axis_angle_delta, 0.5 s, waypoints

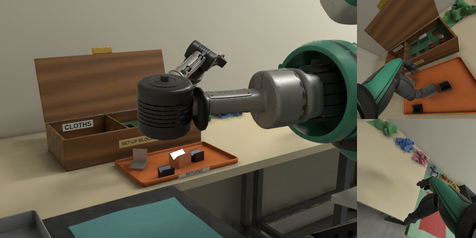R 435 -347 135, 0 0 -100, 100 0 0, 96, tips 15 -12 123, 21 106 124, 4 106 125, -13 107 122, -28 104 102. L 481 290 124, 1 0 -100, -96 -27 -1, 51, tips 15 -14 124, 23 -80 126, 6 -80 125, -10 -41 66, -22 -39 60. Base. Camera -450 815 434, 84 -48 -27, -50 -87 -1

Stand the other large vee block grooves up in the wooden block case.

right position: 0.0 0.0 0.0
left position: -2.1 0.2 -7.3; rotation: 0.46 0.53 0.71 0.6; gripper: 5.1; thumb: 0.0 0.0 0.0; index: 0.0 0.0 0.0; middle: 0.0 0.0 -0.1; ring: 0.0 0.0 0.0; little: 0.0 0.0 0.0
base: 0.0 0.0 0.0
